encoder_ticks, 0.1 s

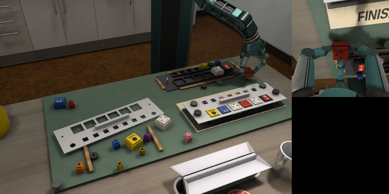R joints -73 21 51 23 -37 145, 192 448 807, 0 0 -100, 6 -100 0, 41, tips 0 -31 151, 28 16 152, -20 12 149. Torso joints 821. Base. Camera 1344 349 1457, -75 -27 -61, -33 94 -1
1222,2289,2633,2309,1628,3698,41,0,-31,151,28,16,152,-20,12,149,821,0,0,2048

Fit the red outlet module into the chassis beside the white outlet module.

1268,2236,2793,2384,1453,3537,26,0,-7,140,-3,-4,134,0,0,138,821,0,0,2048
